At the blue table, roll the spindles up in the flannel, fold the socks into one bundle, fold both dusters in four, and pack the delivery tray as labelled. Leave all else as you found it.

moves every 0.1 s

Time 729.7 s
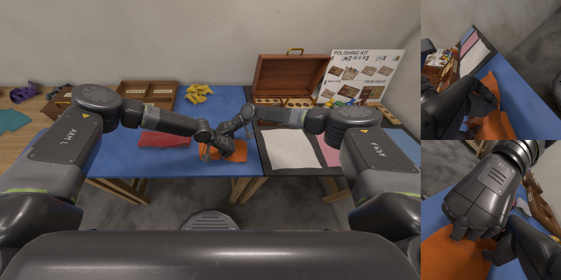C555 R517653352501600501400501499032t515523625i521570625m504570625r487571622l472573609e589570306 L518651332500599510400500500000t513460625i521448626m505448626r487453622l472451609e429562314 E500554

Rt500505500i500496500r500495500l500495500
Rt500505500i500495500m500496500r500495500l501495500
Rt500505500m500496500r500495500l501495500
Rt500506499i500495500m500496500r500495500l500495500
Rt500506499i500495500m500496500r500494500l500495500
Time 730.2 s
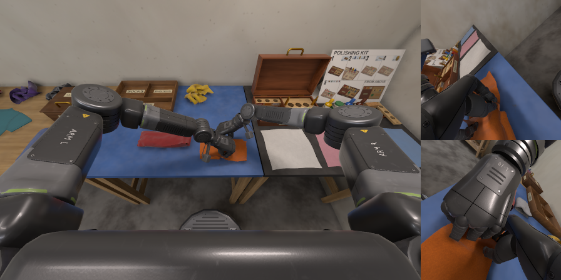C555 R517653352502600501400502500018t515530625i521563625m504562625r487562622l472563609e589570306 L518651331500599510400500500000t513460625i521448626m505448626r487453622l472451609e429562314 E500554

Rt500506499i500495500m500496500r500495500l500495500
Rt500504500i500495500m500496500r500494500l500495500
Rt500503500i500494500m500496500r500494500l500495500
Rt500503501i500494500m500496501r500494500l500495500
Rt500504500i500494499m500496500r500494500l500495500
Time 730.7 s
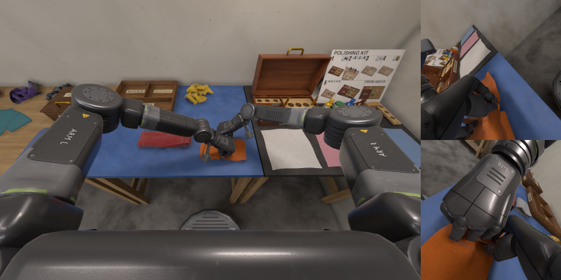C555 R517653352501600501400501500007t515534625i521557626m504557625r487553622l472556609e589570306 L518651331500599510400500500000t513460625i521448626m505448626r487453622l472451609e429562314 E500554

Rt500505500i500493499m500495500r500494500l500495500
Rt500507499i500493499m500495500l500495500
Rt500507499m500495500l500496500
Rt500503499i499499499m500494500r500498499
Rt500506498i499496499m500498499
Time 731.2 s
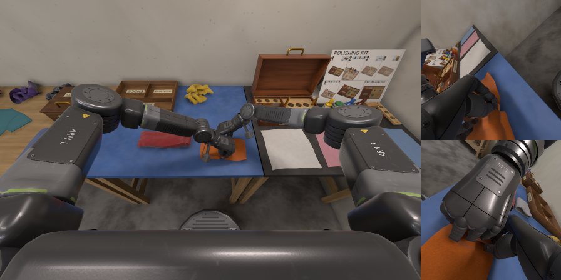C555 R517653352501600501400501500002t515535626i521553626m504551626r487547622l472550609e589570306 L518651332500599510400500500000t513460625i521448626m505448626r487453622l472451609e429562314 E500554

R502503498t500514496i499492497m500497498
Rt501522493i499488496m500496497
Rt502526491i499486495m501494497
hold
Rt502525490
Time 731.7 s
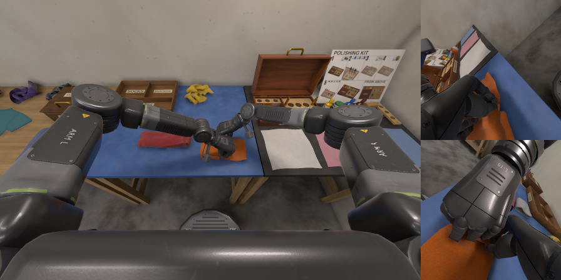C555 R517653352501600501400501500000t516536626i522551626m505552626r487548622l472549609e589570306 L518651331500599510400500500000t513460625i521448626m505448626r487453622l472451609e429562314 E500554

Ri498486494
R501503498m500493496
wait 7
R501503498
Ri495487495
hold
hold
Ri497486494
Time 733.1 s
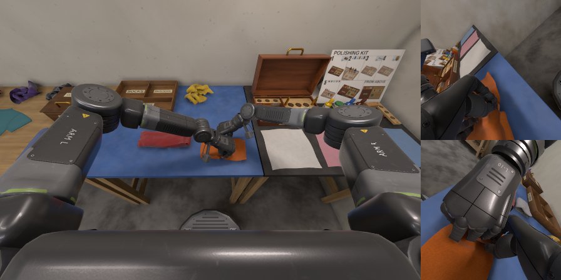C555 R517653352501600501400501500000t515537625i522551626m504552626r487548622l472549609e589570307 L518651332500599510400500500000t513460625i521448626m505448626r487453622l472451609e429562314 E500554

Rm500493497
R501502499
hold
hold
R501497499 L500494499
R501493499 L500488499
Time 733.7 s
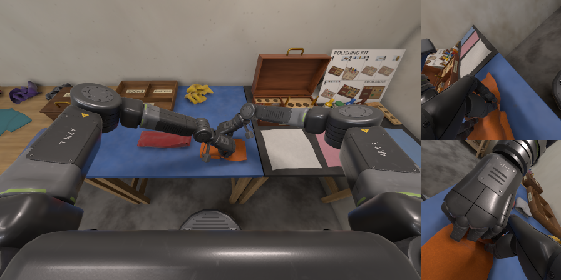C555 R517652352502600500400502499000t514537625i520552626m504552626r487548622l472549609e589570306 L518650331500599510400500500000t513460625i521448626m505448626r487453622l472451609e429561314 E500554

R501489499500500501500 L500486499
R500487498 L500486499
R500486498 L500485499500499500500
R500487498 L499486499
R500487499500500501500 L499487499e498490500
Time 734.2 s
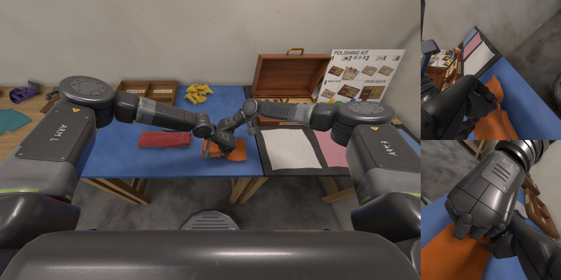C555 R517647352501600500400501499000t514537625i520552626m504551626r487548622l472549609e592567306 L518643331500599510400500499000t513460625i521448626m505448626r487453622l472451609e427557314 E500554

R500488499 L500487499e501490501
L500491499
hold
R499498499
hold
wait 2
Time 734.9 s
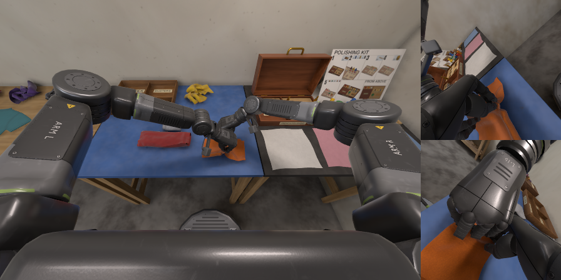C555 R518643352500600500400500499000t514537625i520552626m504551626r487548622l472549609e593565305 L518640331500600510400500499000t513460625i521448626m505448626r487453622l472451609e427554314 E500554

R499491498 L499492498
R498483497e502487501 L498484496
R497479497 L498479496
R497479497 L497480496
R498480497499500500500 L497481496
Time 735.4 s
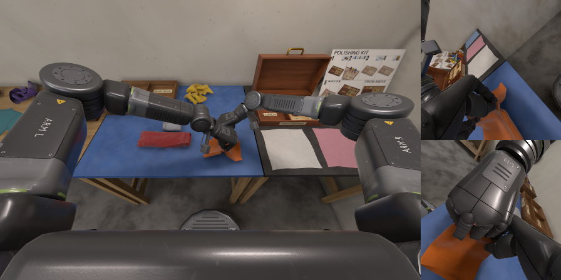C555 R517636351500600500400500499000t514537625i520552626m504551626r487548622l472549609e594560306 L517633330500599510400500499000t513460625i521448626m505448626r487453622l472451609e425549313 E500554

R498480497 L498480496
R498480496 L498480496
R497479496 L497480496
R497480496 L497480496500501500500e497487498
R497480497 L498480496e498487498
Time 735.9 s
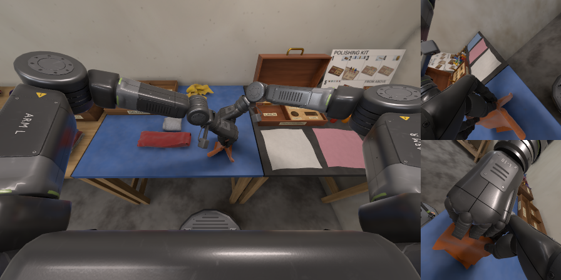C555 R516626349500600500400500499000t514537625i520552626m504551626r487548622l472549609e596555305 L516623329500599510400500500000t513460625i521448626m505448626r487453622l472451609e422543312 E500554

R498480497 L498481496501500500500
R498482496 L497483495
R498486498 L498487497
Re497494502
hold
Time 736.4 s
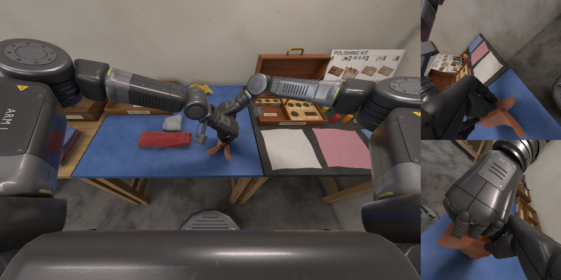C555 R515619349500600500400500499000t514537625i520552626m504552626r487548622l472549609e597551305 L515616328500599511400500500000t513460625i521448626m505448626r487453622l472451609e420538311 E500554

hold
L500499499
hold
hold
hold
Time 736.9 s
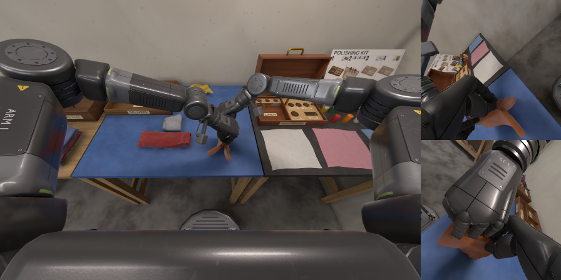C555 R515619349500600500400500499000t514537625i520552626m504552626r487548622l472549609e597550305 L515616328500599511400500500000t513460625i521448626m505448626r487453622l472451609e420538311 E500554

hold
hold
hold
hold
hold
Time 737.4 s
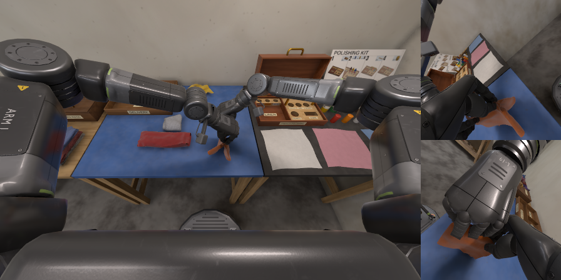C555 R515619349500600500400500499000t514537625i520552626m504552626r487548622l472549609e597550305 L515616328500599511400500500000t513460625i521448626m505448626r487453622l472451609e420538311 E500554

hold
hold
hold
hold
hold
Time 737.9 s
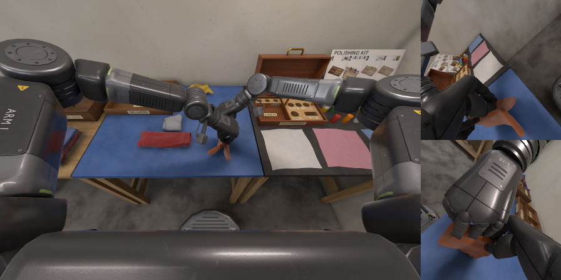C555 R515619349500600500400500499000t514537625i520552626m504552626r487548622l472549609e597550305 L515616328500599511400500500000t513460625i521448626m505448626r487453622l472451609e420538311 E500554

R500501499 L500501499
R500503499 L500503500
R500504499500501499500 L499504500499500500500
R500504499 L499503500
R499502499501500500500 L499501499
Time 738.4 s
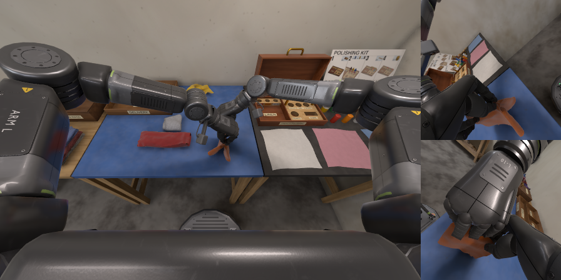C555 R515621349501600499400501500000t514537625i520552626m504552626r487548622l472549609e596551305 L515618328500600510400500500000t513460625i521448626m505448626r487453622l472451609e420540311 E500554

hold
hold
hold
hold
hold
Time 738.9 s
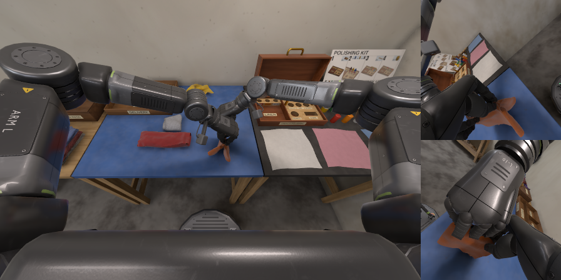C555 R515621349500600500400500500000t514537625i520552626m504552626r487548622l472549609e597551305 L515618328500599510400500500000t513460625i521448626m505448626r487453622l472451609e420540311 E500554

hold
R500498499
Rt502520493i500489496m500496498r500502500l500502500
Rt501508497i501501500m500503499r500507500l499507500
Rt501497499i500505499m500509500r501509500l500513500
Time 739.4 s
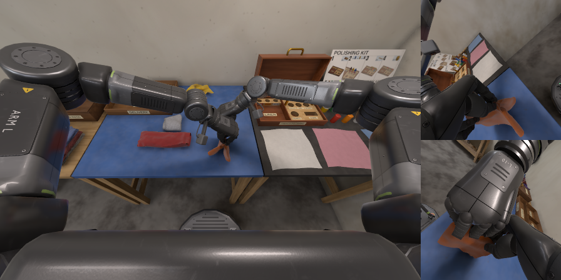C555 R515621349500600500400500500001t515537625i521553626m504553626r487550622l472551609e597551305 L515618328500599510400500500000t513460625i521448626m505448626r487453622l472451609e420540311 E500554

Rt500495499i500509499m500509499r500512500l500510500
R499499498t500493500i500510499m500508500r501508500l500506500
Rt500496500i500507500m500503500r500505500l501504500
R500500498i500502500
R500501498i500499500
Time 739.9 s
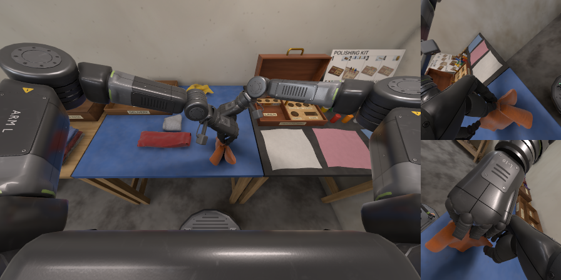C555 R515621349500600500400500500016t515532624i521563625m504562625r488561622l472563609e597551305 L515618328500599510400500500000t513460625i521448626m505448626r487453622l472451609e421540311 E500554

R500502498i500498500m500499500
R499503498
R499503498
hold
hold
